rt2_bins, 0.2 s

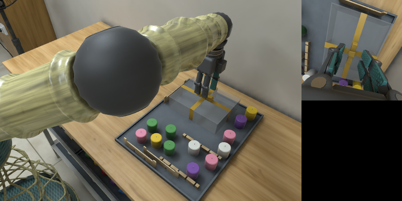R 832 -356 111, -1 0 -100, 98 21 -1, 44. Base. Camera 307 -778 675, 40 60 -69, 81 -58 -3

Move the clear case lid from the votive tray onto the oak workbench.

0 128 128 118 128 128 128 155 128 128 128
